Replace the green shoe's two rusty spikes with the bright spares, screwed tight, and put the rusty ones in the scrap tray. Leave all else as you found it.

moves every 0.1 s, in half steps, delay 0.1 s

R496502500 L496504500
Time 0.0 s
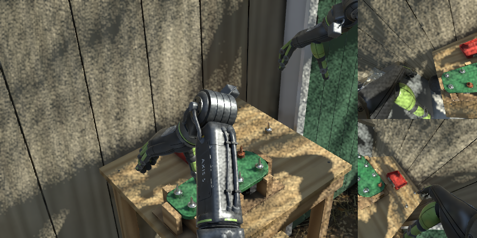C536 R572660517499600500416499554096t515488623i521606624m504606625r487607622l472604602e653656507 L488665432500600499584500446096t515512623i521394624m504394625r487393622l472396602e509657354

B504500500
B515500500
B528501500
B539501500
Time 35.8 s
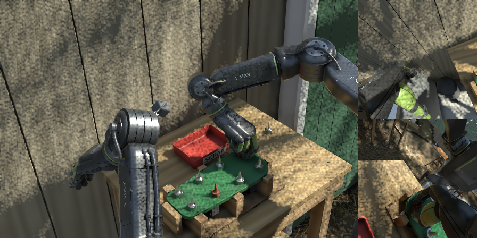C536 R529709496500600500593500462014t516533623i523562624m506562624r490542557l478541551e575649508 L456665423500600499584500446096t515512623i521394624m504394625r487393622l472396602e481662347

R496504502500410500500t502518494i498491497m499493497
R496504502500410500500t502515495i499492498m500495498
R498502502500410500500t502514496i499493498
R496504502500410500500t502517495i499492498m500494498r500501500
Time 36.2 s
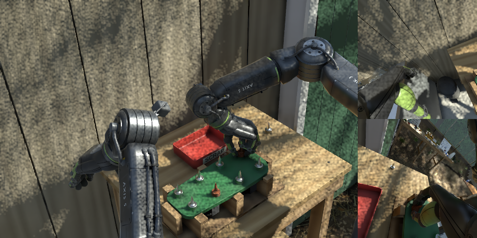C536 R529709496500600500595500530014t515533623i523562625m506561624r490542556l478542551e573646506 L456665423500600499584500446096t515512623i521394624m504394625r487393622l472396602e481662347

R496504504500410500500t502520493i499491497m500493497
R496504504500410500500t503522491i499490496
R494504504500410502500
R494504504498410502500m500493497
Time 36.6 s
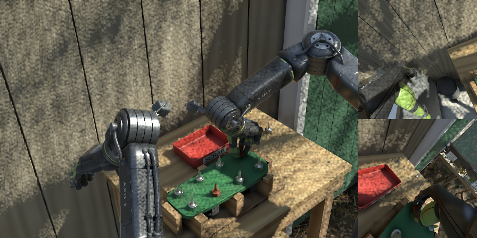C536 R529708496500600500554500584013t515532624i523560624m506561624r490543556l478542551e578643508 L456665423500600499584500446096t515512623i521394624m504394625r487393622l472396602e481662347

R494504504498410500500i498492498
R494504502500410500500
R494504502500410502500
R492504502498410502500
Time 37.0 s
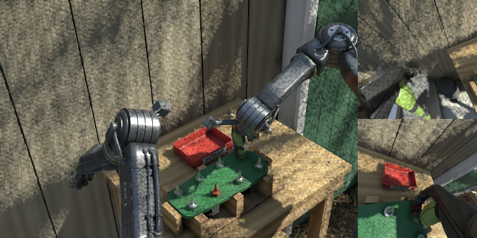C536 R529708496501600500497500600013t514532624i523560624m506561623r490543556l478542551e590642514 L456665423500600499584500446096t515512623i521394624m504394625r487393622l472396602e481662347

R492504502498410500500
R492504500498410502500
R492502500498422502500t504524491i499492497
R492502500498440502500
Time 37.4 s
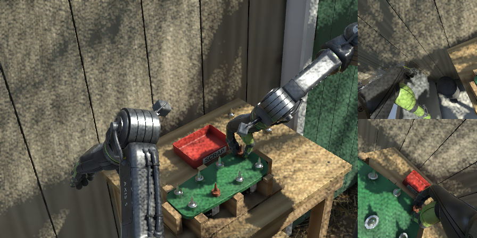C536 R529708496501600501428500569014t515531624i523560625m506560623r490543556l478542551e608646520 L456665423500600499584500446096t515512623i521394624m504394625r487393622l472396602e481662347

R492502500498462502500
hold
hold
R496502500500500500500
